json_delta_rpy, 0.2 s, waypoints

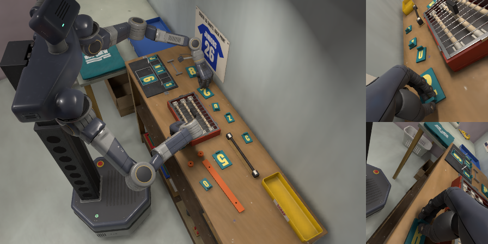R 436 -80 23, 0 0 -100, -42 91 1, 4, tips 15 35 125, 24 54 126, 7 54 126, -10 40 66, -21 39 59. L 608 260 22, -1 0 -100, -46 89 0, 4, tips 15 -35 125, 24 -53 126, 7 -54 125, -10 -40 66, -21 -39 60. Base. Camera 382 -890 1243, 6 60 -80, 99 -10 0

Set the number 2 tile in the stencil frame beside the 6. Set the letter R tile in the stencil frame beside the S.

{"right": {"position": {"x": -0.1, "y": -0.6, "z": 0.4}, "grip": 0.00, "thumb": {"thumb_x": 1.0, "thumb_y": 10.5, "thumb_z": -4.1}, "index": {"index_x": -1.6, "index_y": -3.8, "index_z": -2.0}, "middle": {"middle_x": -1.0, "middle_y": -3.9, "middle_z": -2.5}, "ring": {"ring_x": 0.0, "ring_y": 0.0, "ring_z": -2.0}, "little": {"little_x": 0.0, "little_y": 0.0, "little_z": -2.0}}, "left": {"position": {"x": 0.5, "y": -0.2, "z": 0.1}, "rotation": {"roll": 0.1, "pitch": 0.0, "yaw": 0.0}, "grip": 0.00, "thumb": {"thumb_x": 1.0, "thumb_y": -8.5, "thumb_z": -3.0}, "index": {"index_x": -1.6, "index_y": 2.8, "index_z": -1.5}, "middle": {"middle_x": -1.0, "middle_y": 1.8, "middle_z": -1.5}, "ring": {"ring_x": 0.0, "ring_y": -0.5, "ring_z": -2.0}, "little": {"little_x": 0.0, "little_y": 0.0, "little_z": -2.0}}, "base": {"forward": 0.0, "left": -0.1, "turn_left": 0.0}}
